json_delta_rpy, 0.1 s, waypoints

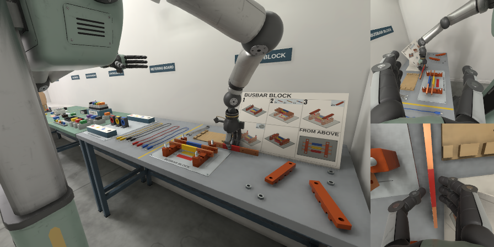R 581 -230 30, 12 6 -99, 99 0 12, 27, tips 0 -23 145, 23 21 147, 0 21 147, -23 21 147. L 389 193 448, 14 -98 -15, -98 -12 -14, 126, tips 0 76 145, 23 -74 147, 0 -74 147, -23 -74 147. Base. Camera -149 -531 387, 75 60 -29, 61 -79 -7

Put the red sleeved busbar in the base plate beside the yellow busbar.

{"right": {"position": {"x": -0.2, "y": 0.9, "z": -5.9}, "rotation": {"roll": 0.3, "pitch": -0.7, "yaw": 0.0}, "thumb": {"thumb_x": 0.0, "thumb_y": -0.2, "thumb_z": -0.1}, "index": {"index_x": 0.0, "index_y": 0.2, "index_z": -0.1}, "middle": {"middle_x": 0.0, "middle_y": 0.2, "middle_z": -0.1}, "ring": {"ring_x": 0.0, "ring_y": 0.2, "ring_z": -0.1}}, "left": {"position": {"x": -0.6, "y": -0.9, "z": 0.2}, "rotation": {"roll": 0.0, "pitch": -0.1, "yaw": 0.0}}, "base": {"forward": 0.2, "left": -0.8, "turn_left": 0.0}}
